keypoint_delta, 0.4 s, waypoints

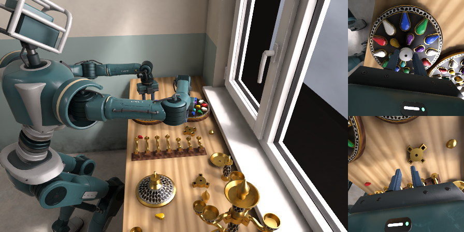R 44 725 1004, 0 100 -1, 99 0 -14, 26. L -140 744 1194, 0 100 0, 93 0 38, 36. Base. Camera 1505, 0 57 82, 100 0 0

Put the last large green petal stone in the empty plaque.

R506500492500500500500500500 L502503498492501496510501503 B500500500
